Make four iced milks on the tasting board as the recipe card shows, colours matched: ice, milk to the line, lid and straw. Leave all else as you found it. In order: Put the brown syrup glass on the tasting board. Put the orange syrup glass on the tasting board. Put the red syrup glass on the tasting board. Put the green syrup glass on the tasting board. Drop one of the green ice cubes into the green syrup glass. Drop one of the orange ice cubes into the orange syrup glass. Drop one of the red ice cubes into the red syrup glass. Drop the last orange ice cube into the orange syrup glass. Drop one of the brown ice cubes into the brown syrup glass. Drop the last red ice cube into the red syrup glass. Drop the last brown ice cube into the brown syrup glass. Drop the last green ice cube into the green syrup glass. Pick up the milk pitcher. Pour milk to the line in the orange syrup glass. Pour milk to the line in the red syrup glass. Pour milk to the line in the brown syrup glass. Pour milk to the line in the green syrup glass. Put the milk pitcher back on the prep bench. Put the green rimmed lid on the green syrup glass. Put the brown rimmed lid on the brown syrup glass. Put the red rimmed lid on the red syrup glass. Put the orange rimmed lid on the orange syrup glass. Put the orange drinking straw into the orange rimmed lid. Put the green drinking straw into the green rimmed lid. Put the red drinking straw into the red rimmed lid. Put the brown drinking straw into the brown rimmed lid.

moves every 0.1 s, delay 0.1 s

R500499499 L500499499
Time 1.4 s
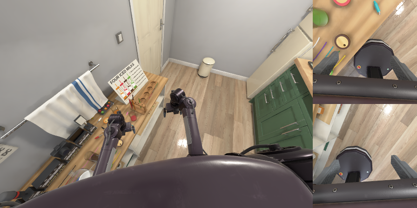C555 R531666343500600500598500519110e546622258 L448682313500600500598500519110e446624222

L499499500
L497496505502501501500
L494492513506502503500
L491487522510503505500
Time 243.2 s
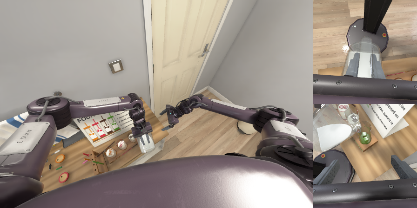C555 R511668329437578493490500599110e606584288 L487666292521585451408500461022e418572289

L499497501498500499500
L499497500
L499497500499500500500
hold
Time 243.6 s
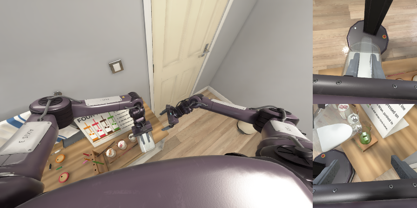C555 R511668329437578493490500599110e607584288 L487666293521583449408500461022e419572290

L499497500499500499500e504494504
L498497500e504492505
L498497500499500500500e505494504
L498497499499500500500e505494504
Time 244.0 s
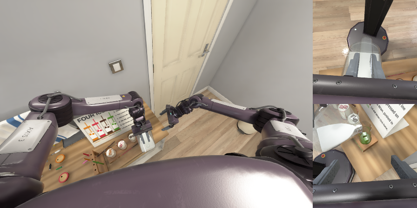C555 R511668329437578493490500599110e607584288 L487665294522582447408500461022e420570291

L499496500499500499500e504496503
L499496500499500499500e503498502
L498497500498500499500e504499502
L498497500
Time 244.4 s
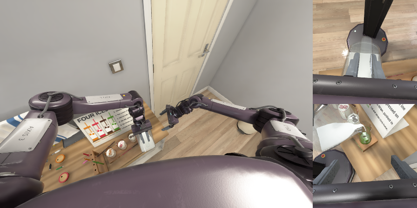C555 R511668329437578493490500599110e606584288 L487664294523580445408500461022e421568292

L499497500499500500500
L499497500499500500500
L499497500499500499500
L498497500499500499500
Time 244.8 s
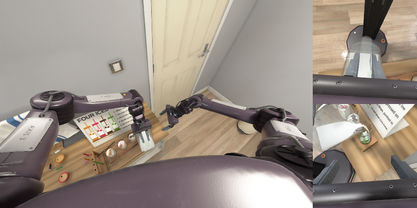C555 R511668329437578493490500599110e607584288 L486663295523579443408500462022e422568292

L498496500498500499500
hold
L499497500499500500500
L499497500499500499500e505495503
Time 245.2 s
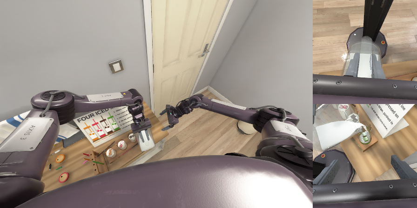C555 R511668329437578493490500599110e607584288 L486663295524577442408500461022e422568292

L499497500499500499500e506493504
L498497500499500500500e506494504
L498497500499500500500e506496504
L498497500498500499500
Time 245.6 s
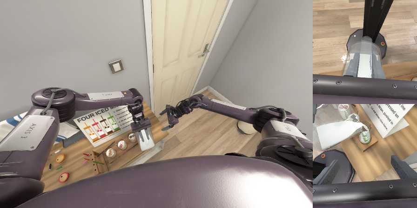C555 R511668329437578493490500599110e607584288 L486662296525576440408500462022e424566293

L499496500
hold
L499498499
L499498499499500500500
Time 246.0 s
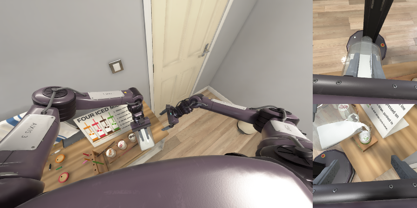C555 R511668329437578493490500599110e607584288 L486661296525575439408500462022e425565294

L499498499
hold
hold
hold
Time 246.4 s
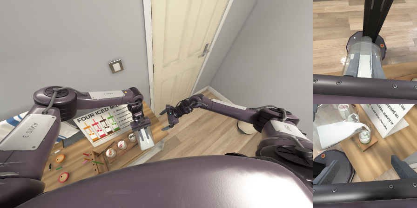C555 R511668329437578493490500599110e607584288 L486661296525574438408499462022e425565294

hold
L498499498
R498499498
hold
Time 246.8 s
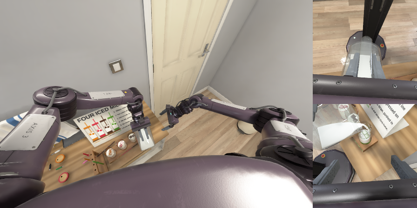C555 R511668329437578493490500599110e607584288 L485661296525574438408499462022e425565294

hold
R500499499
L499498498
hold
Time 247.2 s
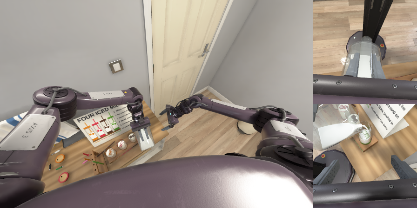C555 R510668329437578493490500599110e607584288 L485661296525574438408499462022e425565294

hold
hold
hold
L499499499
